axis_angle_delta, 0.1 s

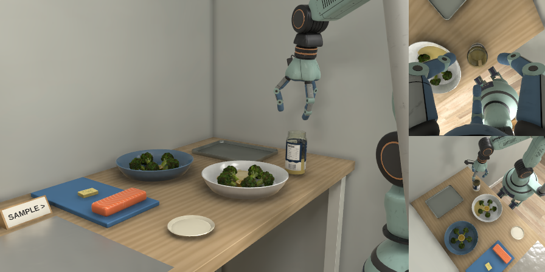R 308 -153 1044, 14 -10 -99, -93 -36 -9, 79, tips 0 -48 146, 40 24 146, -41 24 147. Base. Camera -208 927 1238, 61 -76 -23, -78 -62 -1

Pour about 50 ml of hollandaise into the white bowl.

position: 0.0 0.0 0.0; rotation: -0.90 -0.38 -0.20 0.1; gripper: 7.9; thumb: 0.0 0.0 0.0; index: 0.0 0.0 0.0; middle: -0.1 0.1 0.0
base: 0.0 0.0 0.0
